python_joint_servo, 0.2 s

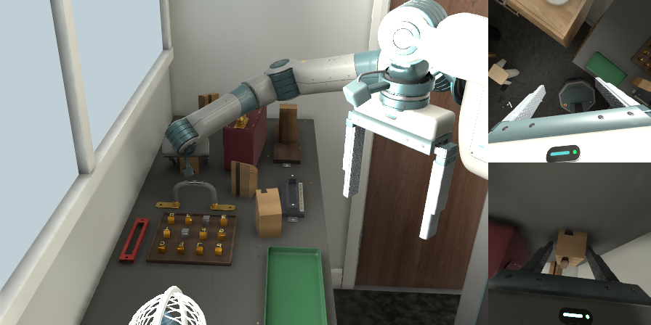R joints 29 71 -41 75 38 -104 -54, 372 -834 23, -46 -58 -67, 79 -62 0, 84. L joints 113 18 -90 88 -68 98 -108, 588 30 377, 0 0 -100, 0 -100 0, 128. Torso joints 701. Base. Camera 1170 416 812, -55 -68 -48, -78 63 0
right.servo_j([0.499, 1.246, -0.721, 1.314, 0.668, -1.823, -0.941])
right.gripper.move(0.084)
left.servo_j([1.969, 0.307, -1.566, 1.542, -1.193, 1.704, -1.881])
left.gripper.move(0.128)
torso.move(0.701)
base.move(0.000, 0.000, 0.000)

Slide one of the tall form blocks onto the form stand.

right.servo_j([0.501, 1.245, -0.722, 1.311, 0.668, -1.823, -0.944])
right.gripper.move(0.044)
